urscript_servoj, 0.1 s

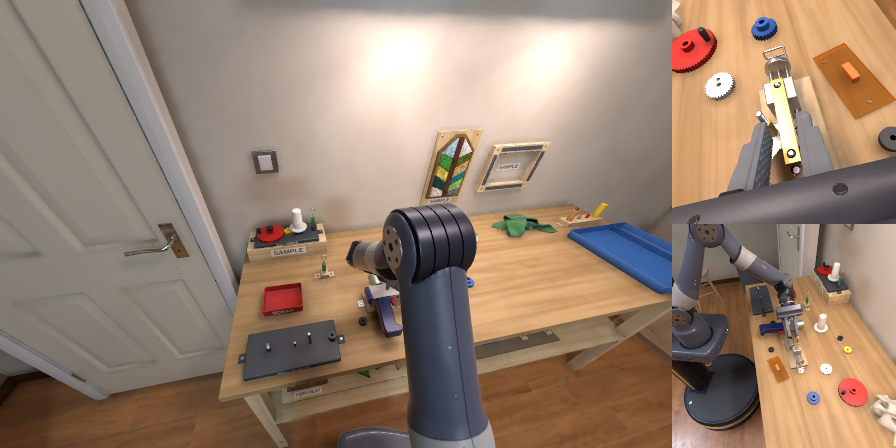R joints -21 43 89 -59 67 -54, 545 -3 920, 26 -75 -61, -94 -33 0, 24. Torso joints 460. Base. Camera 28 166 1501, 80 11 -59, 14 -99 0
servoj([-0.3637, 0.7457, 1.5505, -1.0291, 1.1699, -0.9494])
rq_move(200)
set_torso([0.460])
set_base([0.000, 0.000, 0.0000])

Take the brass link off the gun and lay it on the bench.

servoj([-0.3658, 0.7587, 1.5635, -1.0465, 1.1496, -0.9192])
set_base([0.000, 0.000, -0.0001])
